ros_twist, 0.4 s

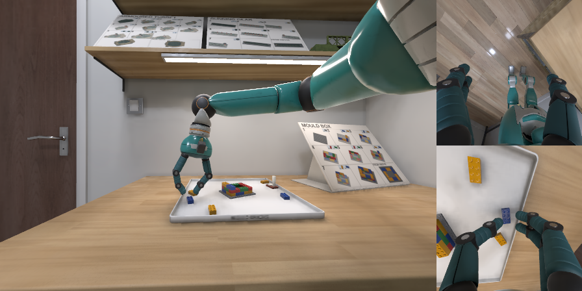R 500 -303 43, 8 16 -98, 44 88 18, 20, tips 0 -19 146, 12 19 147, -12 18 147. L 470 156 218, 0 0 -100, 0 -100 0, 126, tips 0 75 145, 12 -74 147, -12 -74 147. Base. Head -46 0. Camera 158 -64 162, 70 -72 0, -72 -70 0

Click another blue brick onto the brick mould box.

right_twist: {linear: {x: 0.001, y: 0.006, z: -0.001}, angular: {x: 0.00, y: -0.01, z: 0.02}}
right_gripper: {position: 0.021}
right_thumb: {thumb_x: 0.000, thumb_y: 0.000, thumb_z: 0.000}
right_index: {index_x: 0.000, index_y: 0.000, index_z: 0.000}
right_middle: {middle_x: 0.000, middle_y: 0.000, middle_z: 0.000}
left_twist: {linear: {x: 0.000, y: 0.000, z: 0.000}, angular: {x: 0.00, y: 0.00, z: 0.00}}
left_gripper: {position: 0.126}
left_thumb: {thumb_x: 0.000, thumb_y: 0.000, thumb_z: 0.000}
left_index: {index_x: 0.000, index_y: 0.000, index_z: 0.000}
left_middle: {middle_x: 0.000, middle_y: 0.000, middle_z: 0.000}
cmd_vel: {linear: {x: 0.000, y: 0.000}, angular: {z: 0.000}}
head: {pan: 0.00, tilt: 0.00}
